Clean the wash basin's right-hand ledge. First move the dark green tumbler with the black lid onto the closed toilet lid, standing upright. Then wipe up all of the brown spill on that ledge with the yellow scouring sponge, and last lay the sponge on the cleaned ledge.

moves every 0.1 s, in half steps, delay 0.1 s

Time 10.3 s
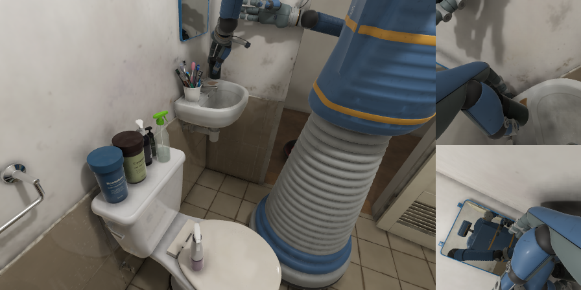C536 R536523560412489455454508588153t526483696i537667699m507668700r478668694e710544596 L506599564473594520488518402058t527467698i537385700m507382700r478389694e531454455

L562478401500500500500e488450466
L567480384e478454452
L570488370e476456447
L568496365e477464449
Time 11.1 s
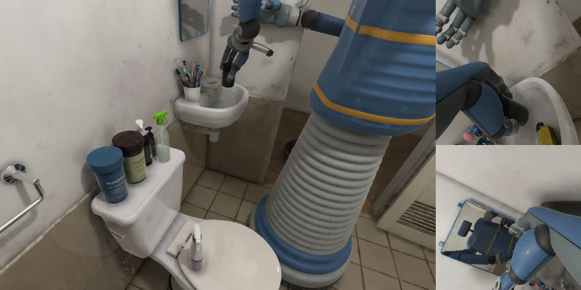C536 R536523560412489454454508588153t526483696i537667699m507668700r478668694e710544596 L524597524471593522488519403058t527467698i537385700m507383700r478389694e525439440

L540532353e464516449
L540534352e464524449
L538536352t502485498m501505499e464530447
L536538353e460534442
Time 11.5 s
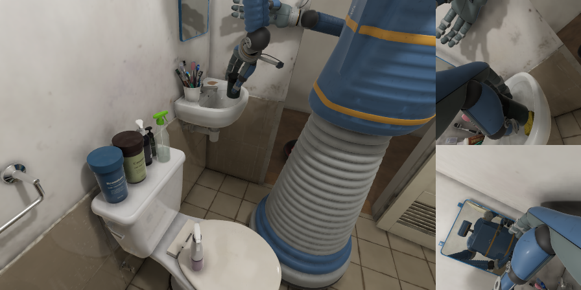C536 R536523560412489454454508588153t526483696i537667699m507668700r478668694e710544596 L530602501472593522488519403058t527468698i537385700m507383700r478389694e519442432

L536540353
L532544354
L530550355
L527554356
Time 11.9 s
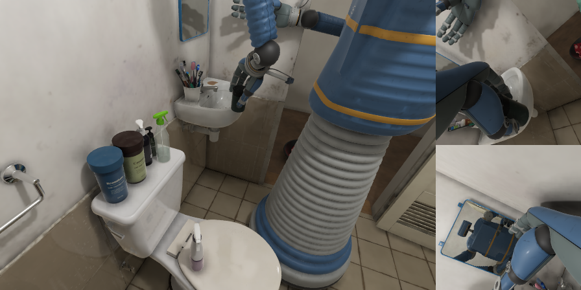C536 R536523560412489454454508588153t526483696i537667699m507668700r478668694e710544596 L535609479472593522487519403058t528468698i537385700m508383699r478389694e512450421

L525558357
L523562358
L521568358
L517572360
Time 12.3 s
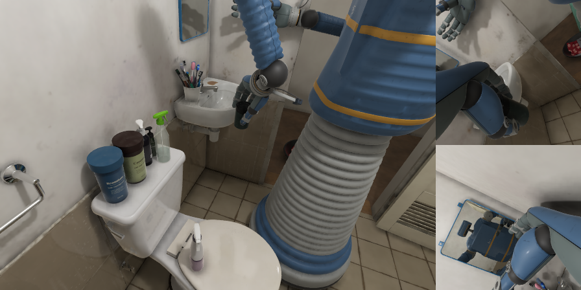C536 R536523560412489454454508588153t526483696i537667699m507668700r478668694e710544596 L537617460472593522487519403058t528468698i537386700m508383699r478389694e508459413

L514576363
L511578366
L506582370
L505586373
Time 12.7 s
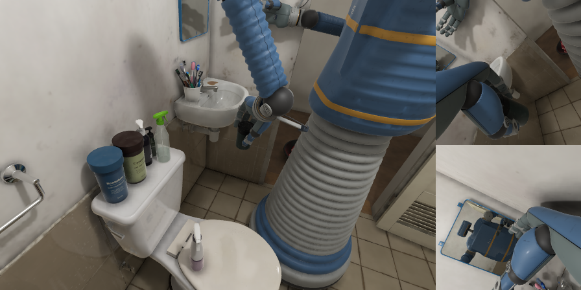C536 R536523560412489454454508588153t526483696i537667699m507668700r478668694e711544596 L539631436472594522487519403058t528468698i537385700m508383699r478389694e504478397

L501590374
L500592377
L497594380
L497594380
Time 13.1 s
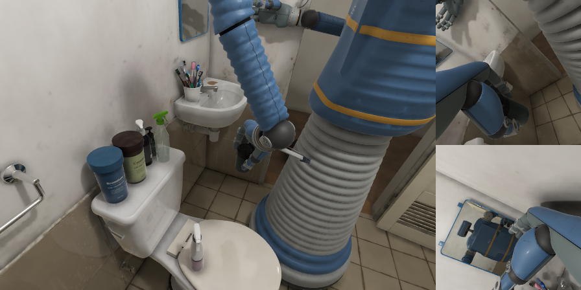C536 R536523560412489454454508588153t526483696i537667699m507668700r478668694e711544596 L538644419473594522487519403058t528468698i537386700m508383699r478389694e504489389

L495596381
L495596381
L496594382
L497594382
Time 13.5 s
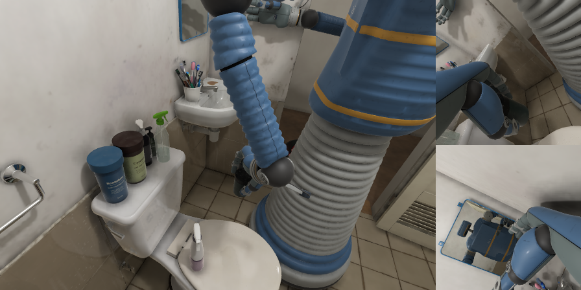C536 R536523559412489454454508588153t526483696i537667699m507668700r478668694e711544596 L537662399473594522487519403058t528468698i537385700m508383699r478389694e508509376

L497594382t500485497i499511498m500504498
L496596384
L495600393
L496606408
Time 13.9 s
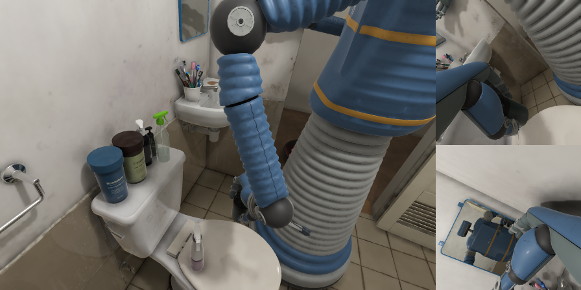C536 R536523559412489454454508588153t526483696i537667699m507668700r478668694e711544596 L536678380474594522487520403058t527468698i537386700m507383699r478389694e516524366

L498610430
L499614451
L501614472
L500612487
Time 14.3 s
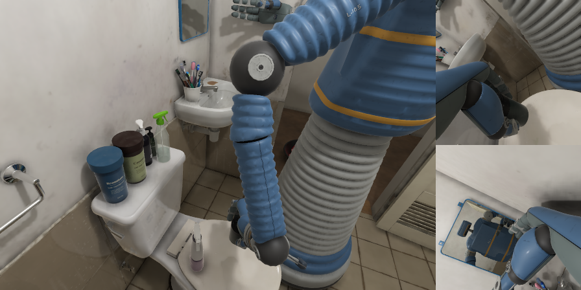C536 R536523559412490454454508588153t526483696i537667699m507668700r478668694e710544596 L535694371474594523487520403058t527468698i537386700m507383699r478389694e524537362

L501602497
L501588502
L501566502
L501548504
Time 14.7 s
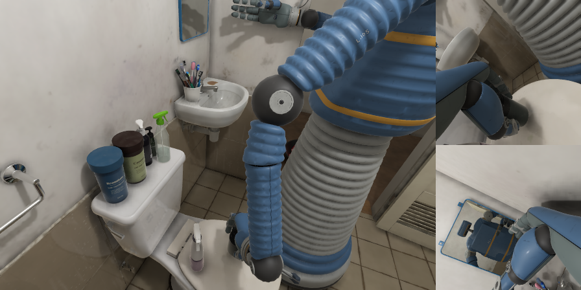C536 R536523559412489454454508588153t526483696i537667699m507668700r478668694e710544596 L535710370474594522487519403058t527468698i537386700m507383699r478389694e537553360

L501536504
L501528504
L501518502
hold
